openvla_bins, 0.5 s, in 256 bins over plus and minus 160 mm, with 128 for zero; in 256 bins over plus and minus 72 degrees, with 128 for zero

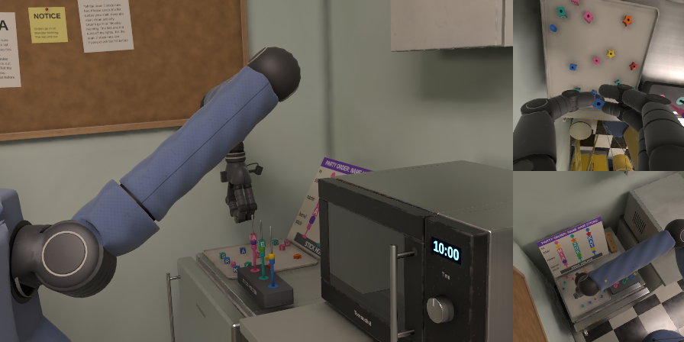R -47 146 1797, 8 98 16, 41 11 -90, 7, tips 0 -17 159, 15 9 159, -15 16 161. Base. Camera 597, -5 -98 -18

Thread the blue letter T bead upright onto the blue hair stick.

149 98 39 130 173 137 0 128 128 128 128 128 128 128 128 128 128 128 128
